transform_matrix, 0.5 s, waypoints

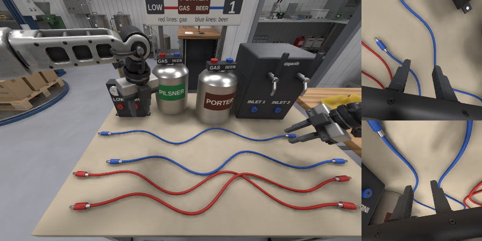R 444 -393 93, 27 45 -85, -96 8 -26, 32. L 483 143 171, 7 16 -98, 66 -74 -7, 40. Base. Head 1 42. Camera 124 1 446, 75 1 -67, 1 -100 0
right matrix: 0.053 -0.962 0.267 0.444 -0.890 0.076 0.450 -0.393 -0.454 -0.262 -0.852 0.093; gripper: 0.032
left matrix: 0.743 0.665 0.073 0.483 0.650 -0.744 0.157 0.143 0.159 -0.069 -0.985 0.171; gripper: 0.040
base: 0.000 0.000 0.000
head: 0.011 0.729

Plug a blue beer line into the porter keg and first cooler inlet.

right matrix: -0.001 -0.975 0.221 0.475 -0.992 -0.026 -0.123 -0.420 0.126 -0.219 -0.968 0.073
left matrix: 0.423 0.904 0.062 0.503 0.869 -0.424 0.255 0.227 0.257 -0.054 -0.965 0.137; gripper: 0.032
head: 0.009 0.728
